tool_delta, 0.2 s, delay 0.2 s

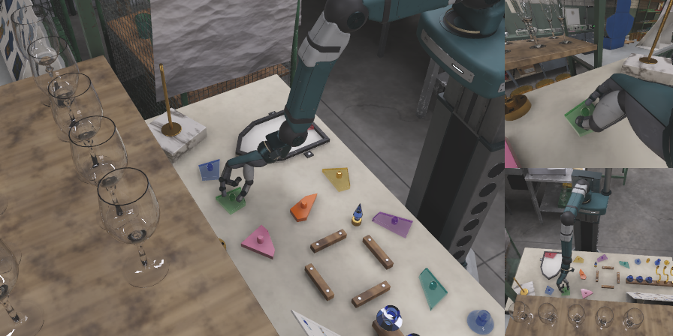R -68 1121 959, -27 74 -62, -91 0 41, 16, tips 16 25 124, 15 69 125, 7 43 74. Camera 1151, -1 73 69, 100 1 0

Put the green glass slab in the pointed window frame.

R498500500498505502501t500500500i500500500m500500500
